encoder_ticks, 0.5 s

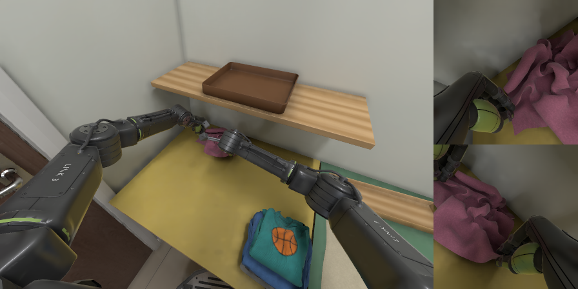R joints 61 6 -75 72 18 -79 76, 602 13 35, 10 -2 -99, 98 -17 10, 0, tips 15 38 126, 22 51 126, 4 51 127, -13 47 121, -28 49 109. L joints 78 23 -99 49 77 -34 18, 704 176 31, 6 0 -100, -96 28 -6, 0, tips 15 -43 123, 22 -52 126, 4 -50 125, -12 -51 121, -28 -52 109. Torso joints 353. Base. Head 8 45. Camera 106 12 583, 69 9 -71, 14 -99 0
2745,2115,1198,2872,2250,1147,2910,0,15,38,126,22,51,126,4,51,127,-13,47,121,-28,49,109,2940,2314,925,2607,2924,1666,2257,0,15,-43,123,22,-52,126,4,-50,125,-12,-51,121,-28,-52,109,353,0,0,2048,2137,2562

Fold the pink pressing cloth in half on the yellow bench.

2743,2118,1198,2878,2251,1144,2910,0,16,60,118,20,43,122,5,45,124,-13,48,121,-28,49,109,2940,2313,925,2606,2925,1666,2255,0,15,-46,122,22,-49,125,4,-50,125,-12,-51,121,-28,-52,109,353,1,0,2048,2136,2564
